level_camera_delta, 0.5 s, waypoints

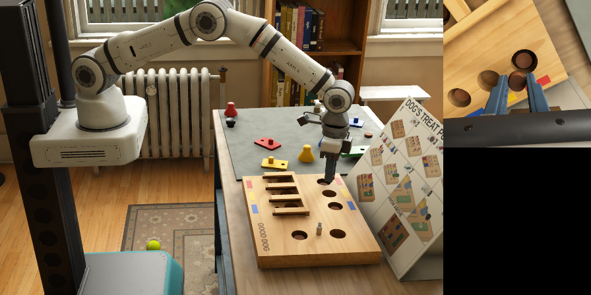R 292 680 1189, 0 100 1, 37 -1 93, 23. Base. Camera 751, 0 45 89, 100 0 0

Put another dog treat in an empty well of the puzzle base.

R491502458500508500499 B500500500
